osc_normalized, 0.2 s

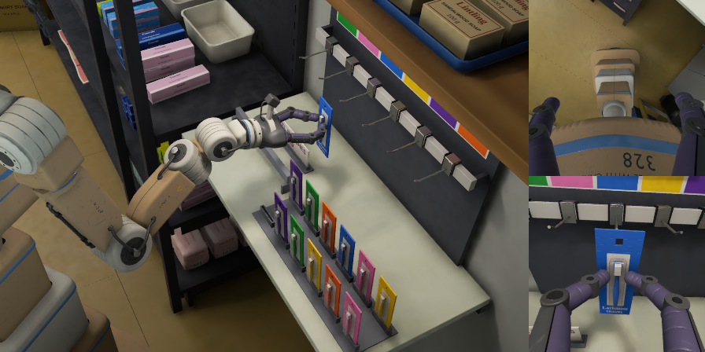R 497 -580 229, 78 -59 -20, -60 -80 0, 15, tips 0 -16 146, 0 16 146. L 283 -26 437, 0 0 -100, 0 -100 0, 126, tips 0 75 146, 0 -74 147. Base. Camera -442 -918 1124, 61 30 -73, 45 -89 1

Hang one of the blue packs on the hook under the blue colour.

[0.010, -0.010, -0.023, 0.006, 0.003, -0.002, 0.99, 0.000, 0.000, 0.000, 0.000, 0.000, 0.000, 0.000, 0.000, 0.000, 0.000, 0.000, 0.000, -1.00, 0.000, 0.000, 0.000, 0.000, 0.000, 0.000, 0.000, 0.000, 0.000]
